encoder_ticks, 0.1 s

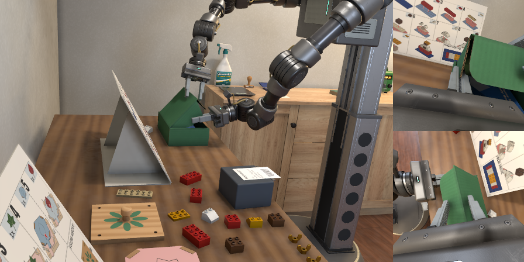R joints 85 7 -126 72 -21 8 -114, 605 19 176, 14 51 -85, 98 7 20, 44. L joints 48 4 -135 58 68 -68 -103, 610 104 103, 98 9 -19, 9 -100 1, 2. Torso joints 878. Base. Camera 881 1513 502, -19 -94 -30, -98 17 8
3016,2127,611,2868,1809,2145,749,44,2591,2098,515,2705,2826,1274,872,2,878,0,0,2048

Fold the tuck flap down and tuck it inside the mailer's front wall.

3002,2117,607,2835,1815,2152,743,38,2591,2099,513,2706,2830,1278,875,0,878,0,0,2048
